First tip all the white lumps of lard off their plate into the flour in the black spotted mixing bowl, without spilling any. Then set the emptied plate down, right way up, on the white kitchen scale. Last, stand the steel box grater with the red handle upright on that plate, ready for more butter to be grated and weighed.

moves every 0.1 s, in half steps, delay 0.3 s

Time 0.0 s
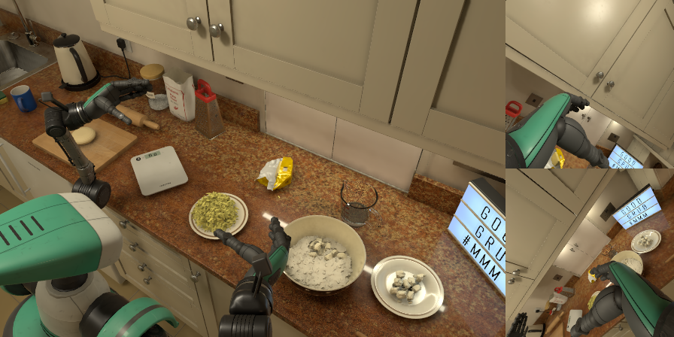C545 R492657369453514587586532541096t515488623i521606624m504606625r487607622l472604602e495727307 L419654472595508470469537412096t515512623i521394624m504394625r487393622l472396602e361745476

hold
R507502502500502503500t500506501i500494501m500494500r500494500l500496502
R520504506500504508500t500511501i500489501m500488500r500488500l500491504
R542512512498508518500t500512501i500488501m500488500r500488500
R566520519497512528500t500513500i500488500m500488500r500488500
R587530527492516538500t500512500i500489500m500488500r500488500l501495503
R601538533492520544500t500512500i500489500m500488500r500488500l501490503
R606548534491522548500t500511500i500490500m500489500r500489500l500488502
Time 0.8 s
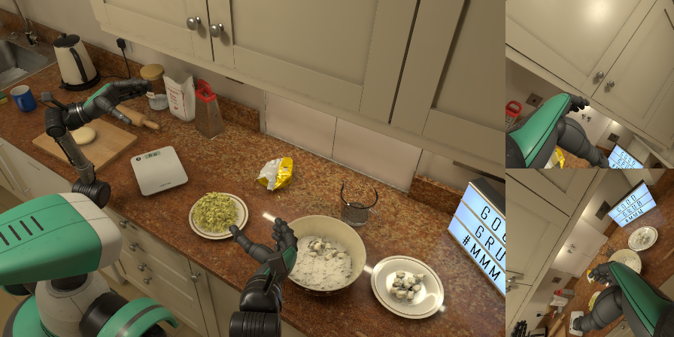C545 R498658371456510589584540537079t515500624i521593626m504594625r488594622l472596606e495728307 L419654472595508470469537412096t515512623i521394624m504394625r487393622l472396602e361745476

R606558534489524547500t500511500i500495500m500498500r500495500l500491501
R603566534488526545500t500499500m500498500l500498500
R598572535487528544500t500499500i500498500r500498500l500496500
R591576534484528544500t501513498i500490499m500494499
R587582530482528542500t500502500i500498500m500497500l500498500
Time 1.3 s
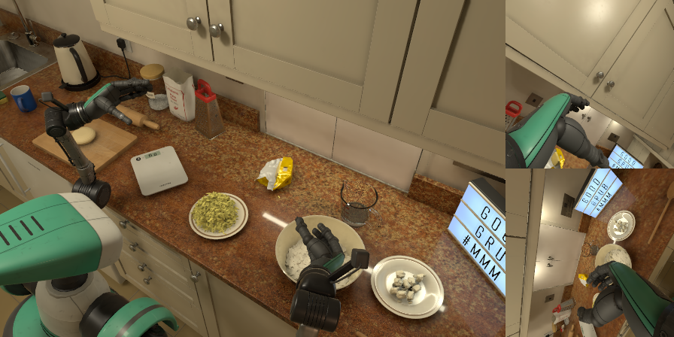C545 R525670380470503595566573519047t515517624i521579626m504580625r488579622l472583609e495728308 L419654472595508470469537412096t515512623i521394624m504394625r487393622l472396602e361745476

R582588527480530539500t500509498i500496499m500496499l500499500
R579592524478530538500t499494500i500504500m500501500
R572590519477532536500
R568586515475532535500t500494501
R562574512473534532500
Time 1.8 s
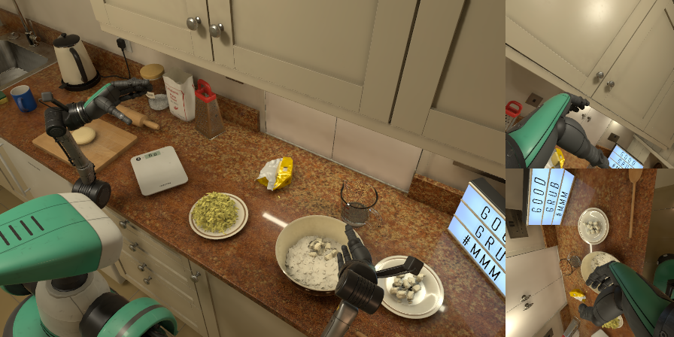C545 R549692388493511599535593493036t515523623i521573625m504575625r488577622l472580609e494722305 L419654472595508470469537412096t515512623i521394624m504394625r487393622l472396602e361745476

R558556508473534529500
R549546502473534526500
R542550498473532524500
R535566493473530518500
R530588488474528517500
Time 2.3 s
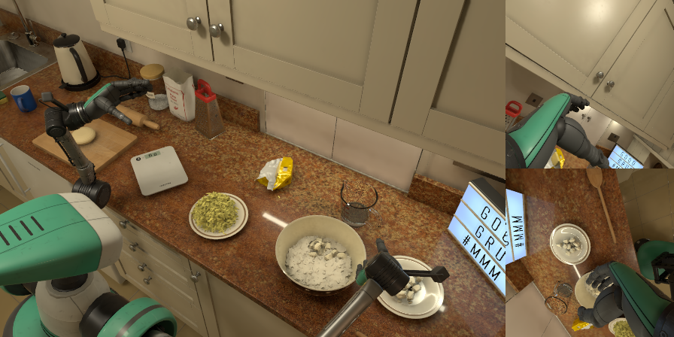C545 R567712392514534593500594466045t515517624i521576625m504577625r488577622l472579609e491700311 L419654472595508470470537412096t515512623i521394624m504394625r487393622l472396602e361745476

R527604482473530515500
R526610475471530514500
R524600474472530511500
R522586471473528509500
R516562476477524505500
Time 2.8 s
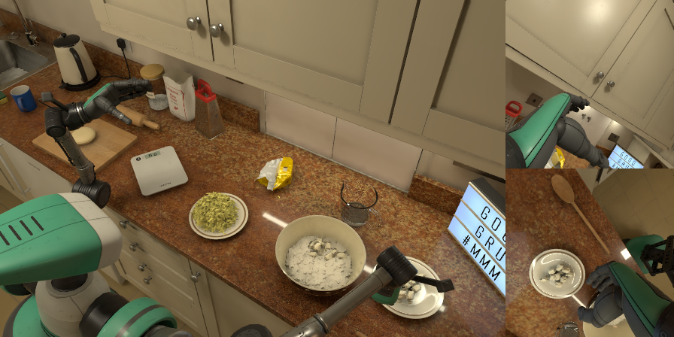C545 R576735388530559575473581447045t515517624i521576625m504577625r488577622l472579609e494695324 L419654472595508470470537412096t515512623i521394624m504394625r487393622l472396602e361745476

R510540482484516504500
R504520490491508503500
R501508496496504501500
hold
hold
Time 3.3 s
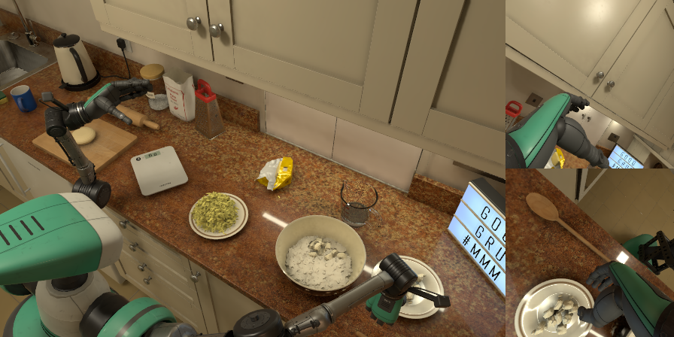C545 R581754382539574555457568440045t515517624i521576625m504577625r488577622l472579609e497697334 L419654472595508470469537412096t515512623i521394624m504394625r487393622l472396602e361745476

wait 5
R501502501
R504508501
R508518503
R511526503
R513530504
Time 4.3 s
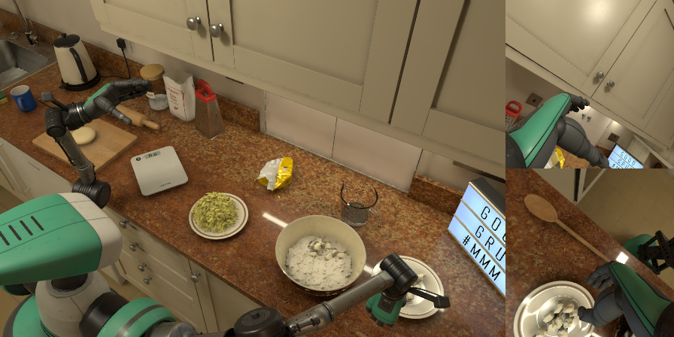C545 R582755382539574554456567440045t515517624i521576625m504577625r488577622l472579609e498697335 L419654472595508470469537412096t515512623i521394624m504394625r487393622l472396602e361745476

R510530504
R507524504
R503518503
R501512501
R500506500
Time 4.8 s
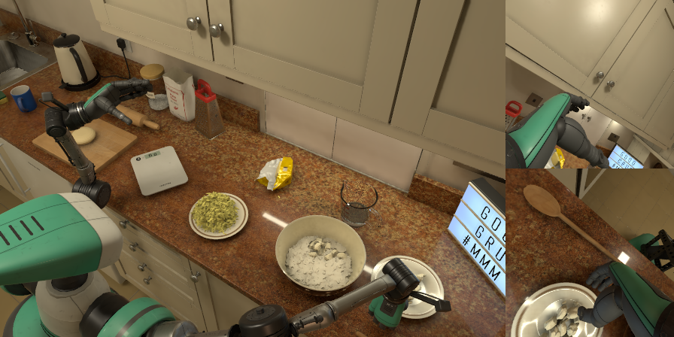C545 R584762383539574554456567440045t515517624i521576625m504577625r488577622l472579609e500701338 L419654472595508470469537412096t515512623i521394624m504394625r487393622l472396602e361745476

hold
hold
R503502503m500501501
R506502506
R508500511
R512500516
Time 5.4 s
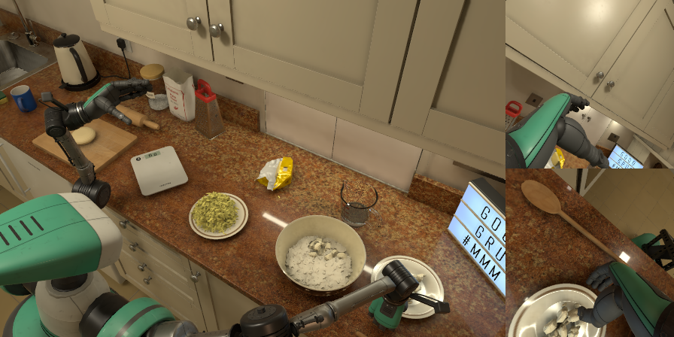C545 R585764383539575554456567440044t515517624i521576625m504576625r488577622l472579609e500702339 L419654472595508470469537412096t515512623i521394624m504394625r487393622l472396602e361745476

R514498517
R514498517
R510498516 L499498499
R505498511
R503498506
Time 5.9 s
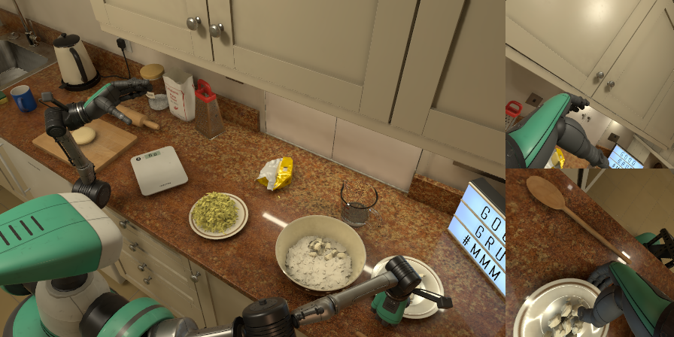C545 R587764386539575554456566440045t515517624i521576625m504577626r488577622l472579609e501704345 L419654472595508470469537412096t515512623i521394624m504394625r487393622l472396602e361745476

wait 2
Rt500503500i500500501m500497499l500497500
Rt500505500i500501500m500494499l500494500
Rt500505500m500495500
Rt500504500m500501500l500494500
Rt500504500m500502500l500495500
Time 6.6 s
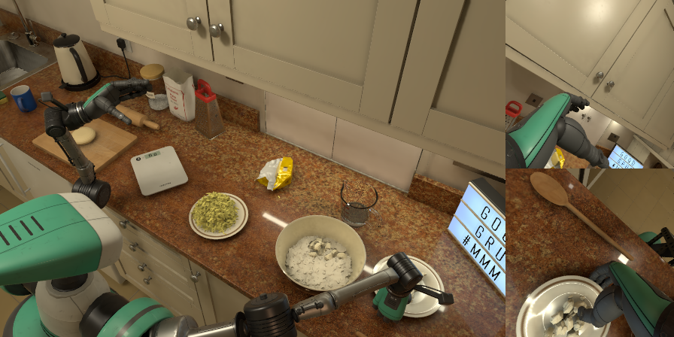C545 R588764388539575554456567440045t515517624i521578626m504577626r488578622l472578609e502707349 L419654472595508470469537412096t515512623i521394624m504394625r487393622l472396602e361745476

Rt500504500l500495500
Rt500504500l500495500
Rt500504500l500495500
Rt500504500l500495500
Rt500503500l500495500
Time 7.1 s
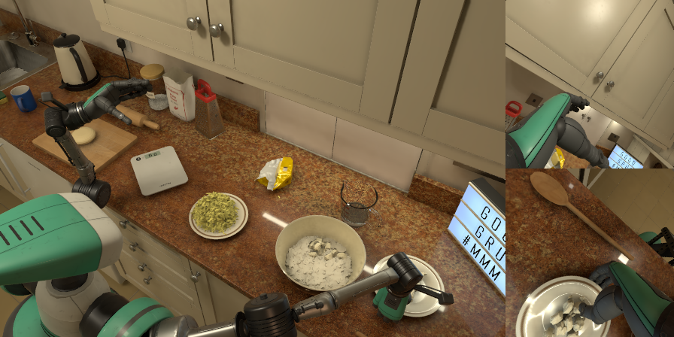C545 R588764388539574554456567440038t515524624i521578625m504577626r488578622l472569609e502706348 L419654472595508470469537412096t515512623i521394624m504394625r487393622l472396602e361745476

Rt500503500l500495500
Rt500503500l500495500
Rt499503500l500495500
Rt499503500l501495500
Rt500503500l501495500
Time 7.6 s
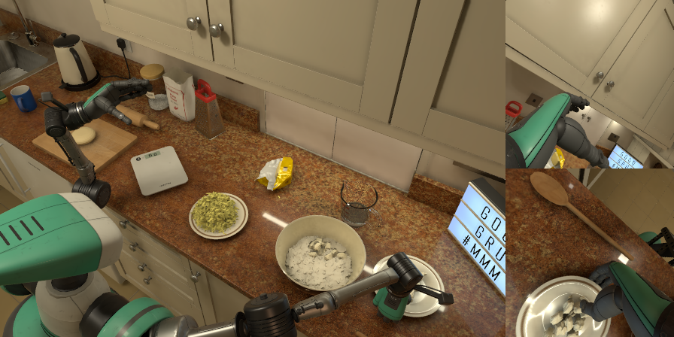C545 R588764388539574554456567440033t516529624i521578625m504577626r488578622l472561609e502706348 L419654472595508470469537412096t515512623i521394624m504394625r487393622l472396602e361745476

Rt500503500
Rt500503500l500498500
Rt500503500
Rt500503500
Rt500503500
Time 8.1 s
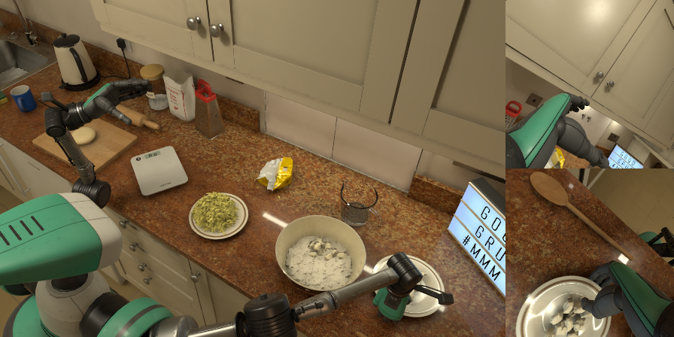C545 R588764388539574554456567440028t515534624i521578625m504577626r488578622l473553609e502706348 L419654472595508470469537412096t515512623i521394624m504394625r487393622l472396602e361745476

Rt500503500
Rt500503500
Rt500503500
Rt500504500
Rt500504499i500497500m500497500l499514501
Rt502516493i500489498m500493498r500497499l500519500
Rt504528485i499482497m500489497r500496499
Rt505532479i499479495m500488496r500494499
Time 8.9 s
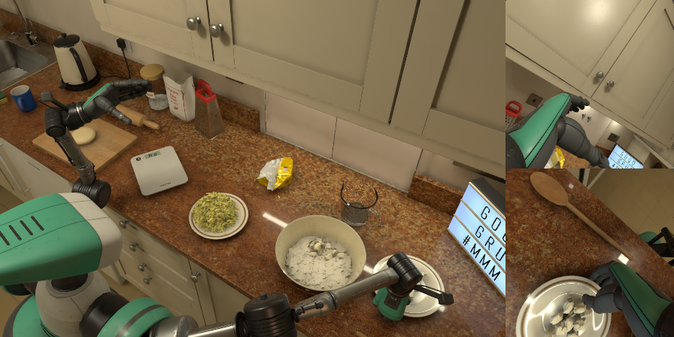C545 R588764388539574554456567440021t515541624i521578625m504577626r488578622l473553609e502706348 L419654472595508470469537412096t515512623i521394624m504394625r487393622l472396602e361745476

Rt503521486
Rt503519488i500482495m501490497r500496500l500499500
Rr500496500
Rm500490497
Rt503520487i499482494m500489497r500496499l500499500
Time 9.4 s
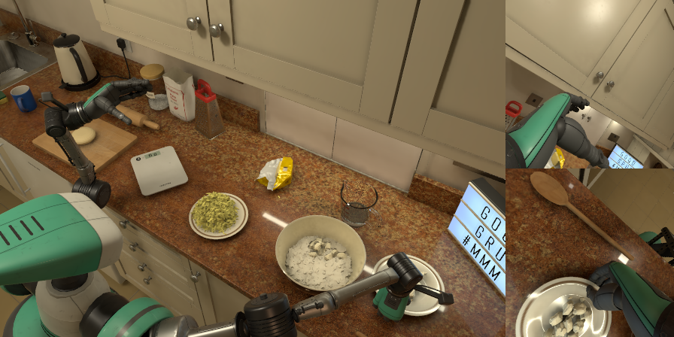C545 R588764388539574554456567440000t517558617i520569624m504570624r488573621l472572609e502707348 L419654472595508470469537412096t515512623i521394624m504394625r487393622l472396602e361745476

Rr500496499l500499500
hold
R499498499500500500500
R500498497503500497500
R500498497507500496500
R499498496514500489500
R499498496521500485500
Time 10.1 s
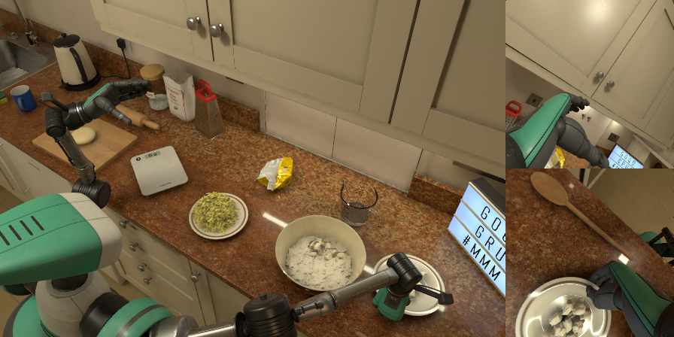C545 R588764388539574554457567440000t517558618i520569624m504569625r487571621l472570609e501706348 L419654472595508470469537412096t515512623i521394624m504394625r487393622l472396602e361745476

R497496494527500482500
R497496494530500479500
R496498499531500478500e483524402
R496498499531500478500
R497496497533500476500
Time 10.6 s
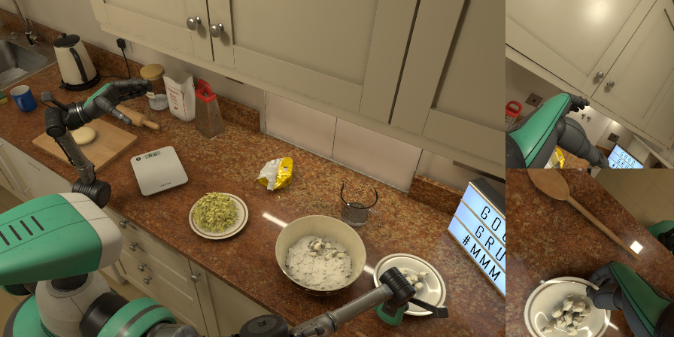C545 R589763388548558566466581453000t517558618i520569624m504569625r487570621l472570609e500703334 L419654472595508470469537412096t515512623i521394624m504394625r487393622l472396602e361745476

R497496497533500476500
R497498503531500478500e483550442
R498498507530498479500t502523485r500497500l500499500
R501496504530498479500
R503490503531500478500
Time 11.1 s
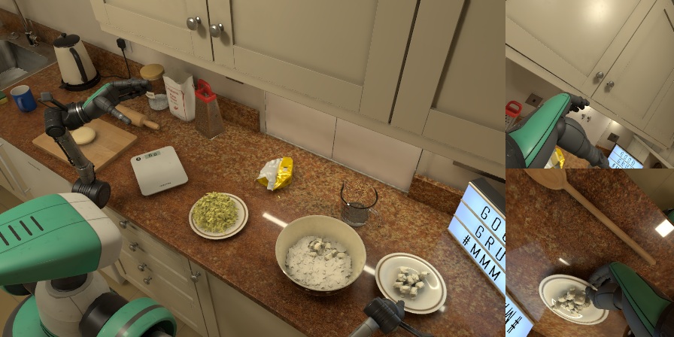C545 R588760387557526578485596478000t517556620i520568624m504568625r487568620l472570609e495713311 L419654472595508470469537412096t515512623i521394624m504394625r487393622l472396602e361745476

R503476497533502476500t503526483i500483495m500492497r500497500
R503462494531500478500
R499446490526498481500t503528482i500484496r501497500
R496434490521498485500t503529480r500499500
R492434489514496489500t503528481r500501500
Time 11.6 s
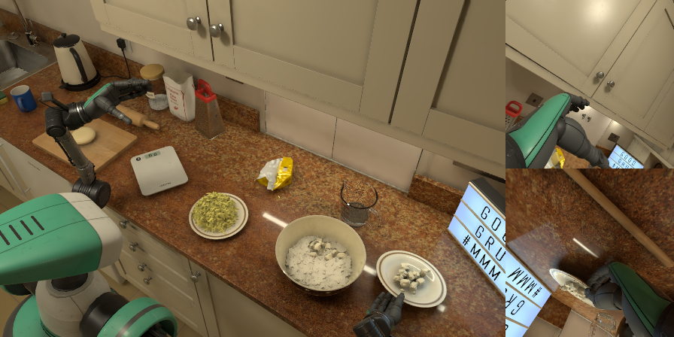C545 R588755389558494581503600505001t517552621i520568624m504569624r487565621l472569609e491715303 L419654472595508470469537412096t515512623i521394624m504394625r487393622l472396602e360745476

R493440487510494493500
R494452491507494496500 L499500501
R497466494r500497499
R497480497504500496500
hold
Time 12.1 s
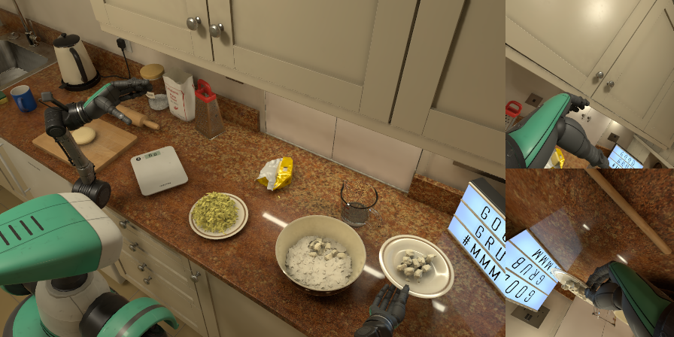C545 R586740385554478582512598518001t517553621i520569624m504569624r487566621l472569609e487714297 L419654472595508470469537412096t515512623i521394624m504394625r487393622l472396602e361745476

R499496501
Rt502529480r500499500
hold
hold
R499496501503500497500
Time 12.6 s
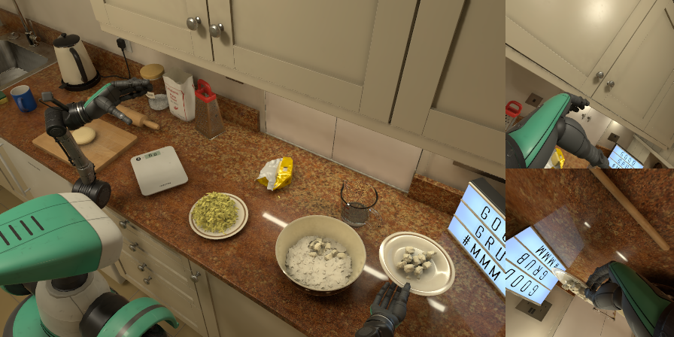C545 R586737385553477582513597520001t517553621i520569624m504569624r487564621l472569609e486713296 L420654472595508470469537412096t515512623i521394624m504394625r487393622l472396602e361745476

R499494501
hold
hold
hold
hold
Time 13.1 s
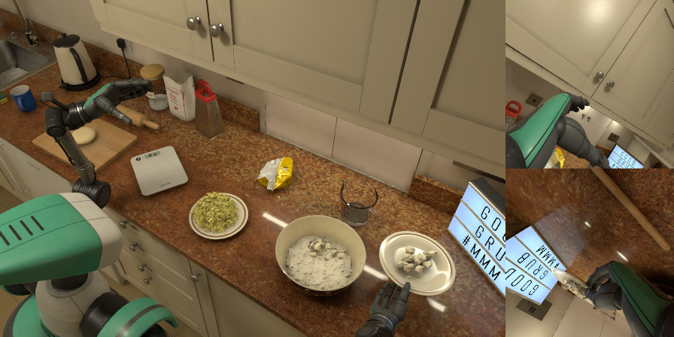C545 R586737385553476581513597520001t517553621i520569624m504569624r487565621l472569609e486713296 L420654472595508470469537412096t515512623i521394624m504394625r487393622l472396602e361745476

hold
hold
Rr501500500
hold
hold
Rt502530479r500498500
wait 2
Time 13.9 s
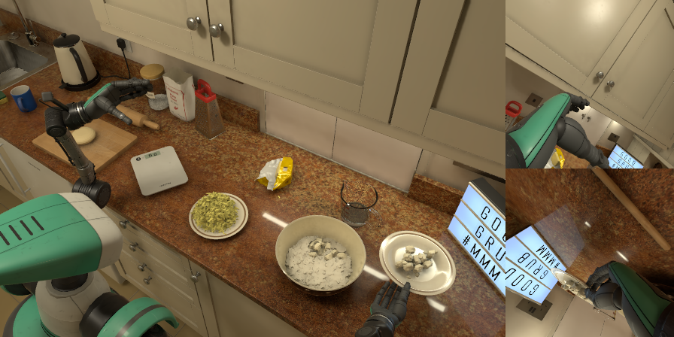C545 R586737385553476581513597520001t517553621i520569624m504569624r488565621l472569609e486713296 L420654472595508470469537412096t515512623i521394624m504394625r487393622l472396602e361745476

Rt503530479m500491498r500501500
hold
hold
Rr500497499
hold
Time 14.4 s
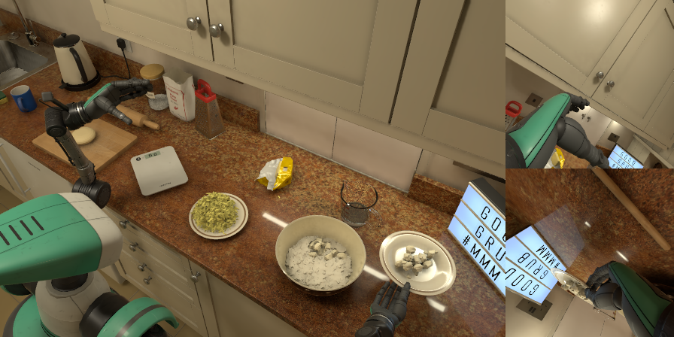C545 R586737385553476581513597520001t516553621i520569624m504569624r488565621l472569609e486713296 L420654472595508470469537412096t515512623i521394624m504394625r487393622l472396602e361745476

hold
Rm501492498r500499500
hold
hold
hold
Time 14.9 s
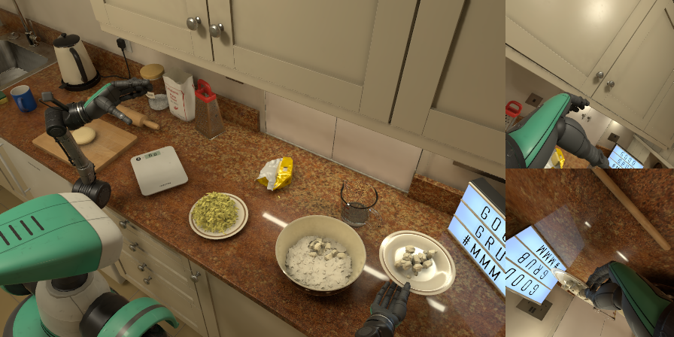C545 R586737385553476581513597520001t516553621i520569624m503569624r488565621l472569609e486713296 L420654472595508470469537412096t515512623i521394624m504394625r487393622l472396602e361745476

hold
hold
hold
hold
hold
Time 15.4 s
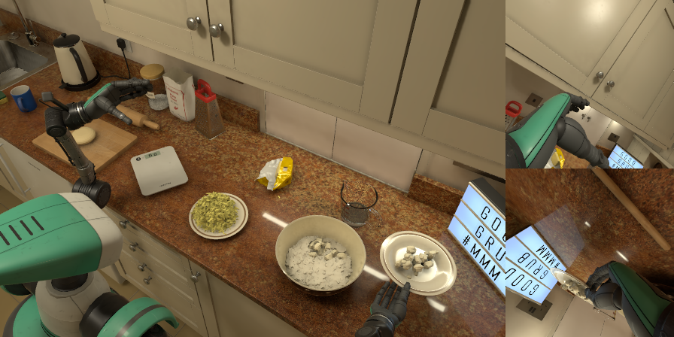C545 R586737385553476581513597520001t517553621i520569624m504569625r488565621l472569609e486713296 L420654472595508470469537412096t515512623i521394624m504394625r487393622l472396602e361745476

Rt503531478r500499500
hold
hold
hold
Rr499500500
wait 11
R496486501503498497500t503531477i501484496r501499500 L504504501496502501500t500497501i500503501m500504500r500504500l500503502
R491476503503496494500 L514510503489504505500t500491501i500509501m500509500r500510500l500507504
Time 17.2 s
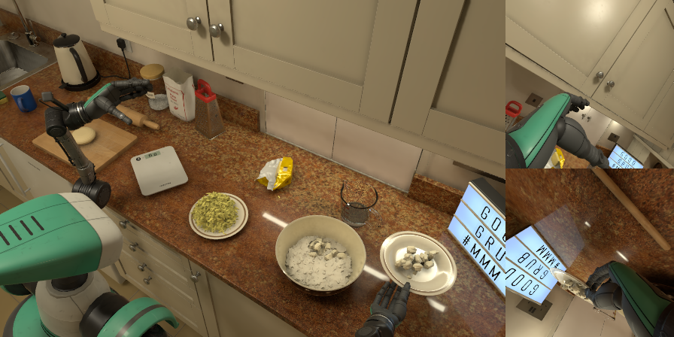C545 R586737385553476581513597520001t516553621i520569624m504570625r486566621l472569609e486713296 L420654472595508470469537412096t515512623i521394624m504394625r487393622l472396602e361745476

R487458507502494490500 L531520506479508510500t500488501i500511501m500512500r500512500l500509505
R481442512500490489500 L542528509469510514500t500488500i500512500m500512500r500512500l501509504
R470430518500486489500 L556538512459512518500t500489500i500511500m500512500r500512500l501510503
R459426526502482490500 L563546514453512520500t500488500i500511500m500512500r500512500l500509502
R446436536503478494500 L565552512452510522500t500487500i500511500m500512500r500512500l500510501
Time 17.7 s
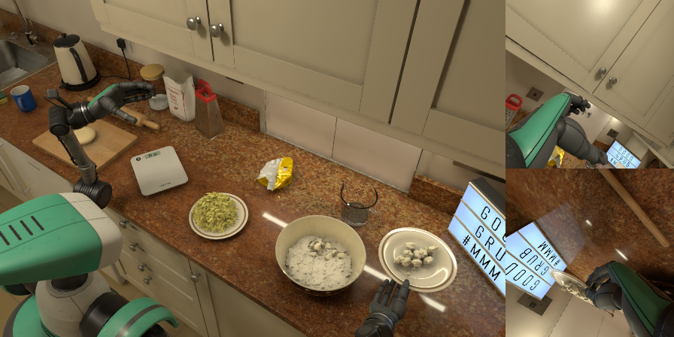C545 R585733386550475583516597520001t517553621i522569624m504570625r487566622l472569609e485712296 L423656473594509467466528410085t515503625i521404626m504402625r488403622l472402606e362745476

R436448543503474497500 L563554511452508522500t500488500i500511500m500512500r500512500l500512500
R426466553503470497500 L562556509452506525500t500490500i500510500m500507500r500505500l500510500e510498499
R420478558503468497500 L559560509453504526500t500492499i500505499m500503499r500505500e501496501
R414490567501466499500 L556564509453502526500t500501500i500502500m500502500r500502500e503496500
R411490569501464499500 L554564506451500528500t500501500i500501500m500501500r500503500e500494500
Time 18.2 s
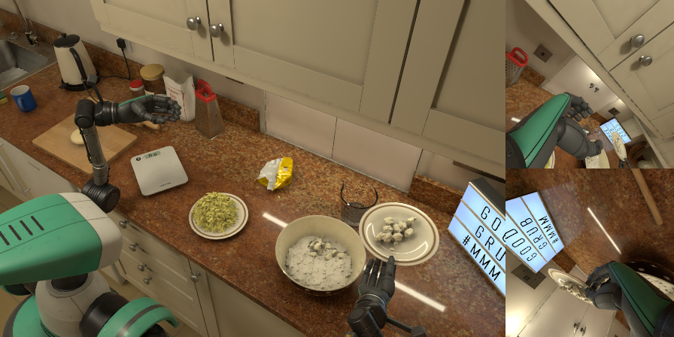C545 R572717393534473590517596522001t517554621i522569624m504570625r487567622l472569609e483709294 L439669475588508454455484412048t515485624i521421626m504422625r488422622l473419609e369745473

R408496572503464500500 L551568504453498529500t501487498i500508499m500504500e504496499
R410498574503464500500 L547568505454496530500t500499500i500501500m500502500e504494499
R411500575503464500500 L544572502456494532500t500492499i500504500m500503500e503494500
R414502575503466500500 L540574503458490532500t499506501i500497501m500500501e506494500
R421504571503468500500 L537578503460488533500m500499500e503494500
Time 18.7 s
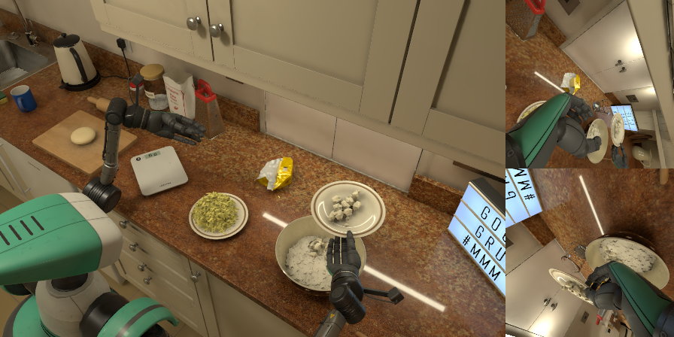C545 R549715410505473596510596526001t517554621i522569624m504570625r487567622l472569609e486713296 L454686477585507449463438430035t515478624i521429625m504427625r488427622l472425609e370744473

R428506564501470499500 L534578501458488535500i500497500m500499500e506494500
R440508556503476500500 L528576500460486533500e507494499
R448510547503480500500 L524578499461486535500e506494500
R461506535503486500500 L520568500467486532500e507492499
R471506525503490500500t503531477r500498499 L514560500473486529500e504492499
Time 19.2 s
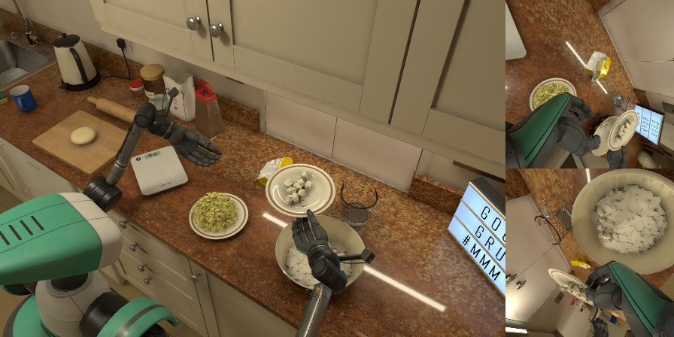C545 R527716429477473594502596528001t517554621i522569625m504570625r487567622l472569609e494724305 L465706478587513452490409459035t515478624i521428626m504428625r488427622l472425609e371743473

R483504514503494500500 L508542500481490521500e501490501
R490502507503496500500 L504526499488494514500e497490503
R494500503501498501500r501496499 L500512500494496506500
L499502499
L499500499500500500500
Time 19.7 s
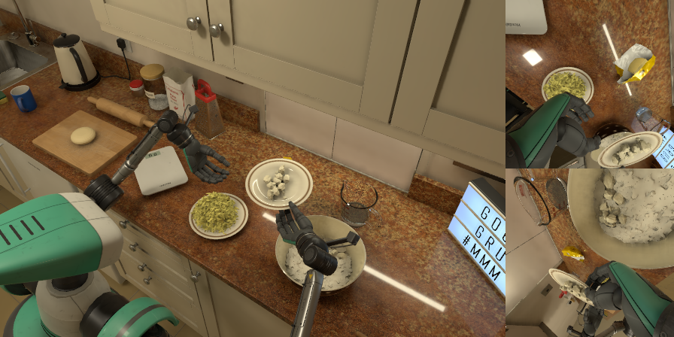C545 R517719437466473590499596528001t517554621i522569625m504570625r487566621l472569609e498732313 L471723478588523457519403487036t515479624i521428625m504428625r488427622l472425609e373741473

R500498500 L499498499
Rt503532476r500498500
hold
hold
R499498499 L497496500
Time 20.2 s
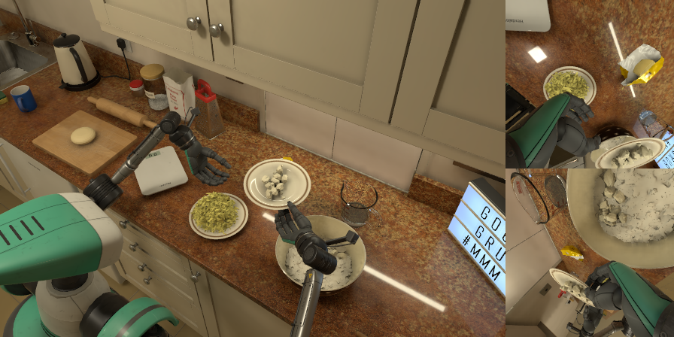C545 R517719437465473590498596528001t517554621i522569625m504570625r488565621l472569609e498732314 L471725478587524458522403490036t515479624i521428625m504428625r488427622l472425609e372741473

Rr500499500
L499498499
hold
R500496500
hold
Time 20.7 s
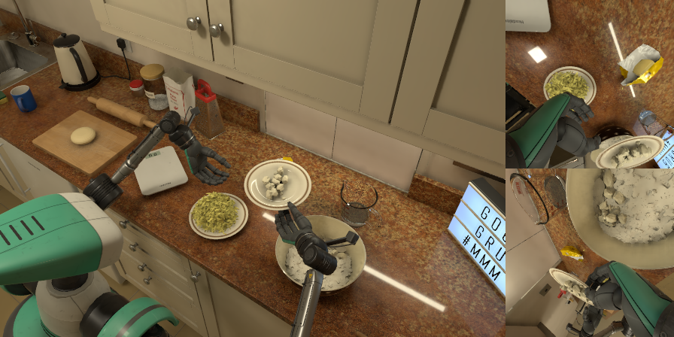C545 R517719437465473590499596528001t517554621i522569625m504570625r488566622l472569609e498732313 L471725478587524458522403489036t515479624i521428625m504428625r488427622l472425609e372741473

hold
hold
hold
hold
hold
hold
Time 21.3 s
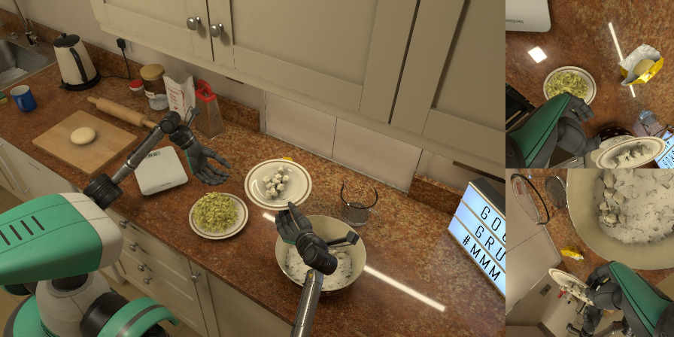C545 R517719437465473590499596528001t517554621i522569625m504570625r488566622l472569609e498732313 L471725478587524458522403489036t515479624i521428625m504428625r488427622l472425609e372741473

L503496497t500498500i500501500m500501500r500501500l500501500
L511494495503500500500t501496500i500502500r500503500l500503500
L523492489504500499500t501488498i500506499m500503499l500503500e510482499
L534488484504500499500t500497500i500502500m500501500e508470500
L540486481506500497500t501490498i500505499m500504499e513464499
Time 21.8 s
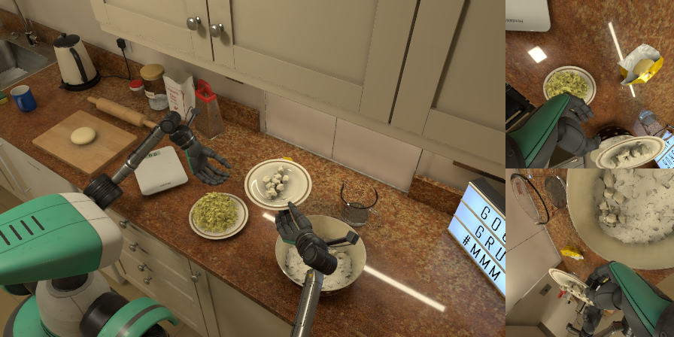C545 R517719437465473590499596528001t517554621i522569625m504570625r488567622l472569609e498732313 L471724478587524458522403489035t515478624i521428625m504428625r488428622l472425609e373740473

L544488479506500497500t500505501i500499501m500501501e517466495
L541490479e521474490
L537494481501500499500e524482488
L534498484501500499500i500499500
L530500485
